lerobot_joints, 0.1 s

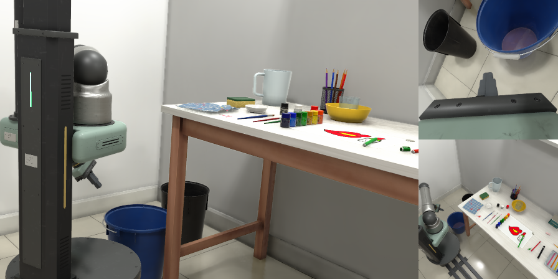R joints -45 83 8 93 -87 46 33, 416 261 348, 45 -42 -79, -89 -23 -39, 0. Torso joints 314. Base. Camera -1049 -941 974, 88 42 -21, 44 -89 8
{"j1.pos": -44.6, "j2.pos": 82.6, "j3.pos": 8.4, "j4.pos": 93.2, "j5.pos": -87.0, "j6.pos": 46.3, "j7.pos": 33.0, "grip.pos": 0, "t1.pos": 314.2, "forward.pos": 0.0, "left.pos": 0.0, "turn_left.pos": 0.0}

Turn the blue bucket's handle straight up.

{"j1.pos": -44.1, "j2.pos": 88.4, "j3.pos": 9.9, "j4.pos": 86.2, "j5.pos": -81.9, "j6.pos": 48.0, "j7.pos": 30.1, "grip.pos": 0, "t1.pos": 314.3, "forward.pos": 0.0, "left.pos": -0.1, "turn_left.pos": 0.0}
